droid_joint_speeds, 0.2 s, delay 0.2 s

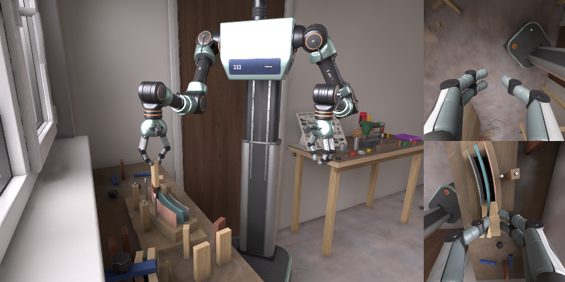R joints 30 -1 78 -2 -107 41, 570 -231 1030, 2 -2 -100, 76 -65 3, 11, tips 0 -14 145, 12 14 147, -12 14 146. L joints -19 27 131 27 -108 60, 305 300 1017, 0 -1 -100, -75 -66 1, 23, tips 0 21 145, 12 -19 146, -12 -19 146. Torso joints 911. Base. Camera 1304 287 1320, -90 -37 -25, -38 92 -1

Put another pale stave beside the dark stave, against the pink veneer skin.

[0.02, 0.00, -0.04, 0.01, -0.01, 0.01, 1.00, 0.000, 0.000, 0.000, 0.000, 0.000, 0.000, 0.000, 0.000, 0.000, 0.00, 0.00, 0.00, 0.00, 0.00, 0.00, 0.81, 0.000, 0.000, 0.000, 0.000, 0.000, 0.000, 0.000, 0.000, 0.000, 0.000, 0.000, 0.000, 0.00]
